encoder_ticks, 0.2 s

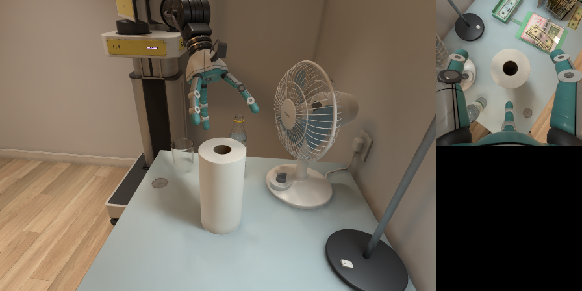R joints -35 117 117 -2 -54 121, 719 471 1048, 49 32 -81, 17 -95 -27, 142, tips 0 -82 147, 71 41 146, -71 41 147. Torso joints 768. Camera 1218 526 1279, -85 -9 -52, -12 99 1
1644,117,117,2030,1432,3420,142,0,-82,147,71,41,146,-71,41,147,768

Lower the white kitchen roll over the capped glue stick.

1644,118,118,2031,1423,3419,142,0,-82,147,71,41,146,-71,41,146,796
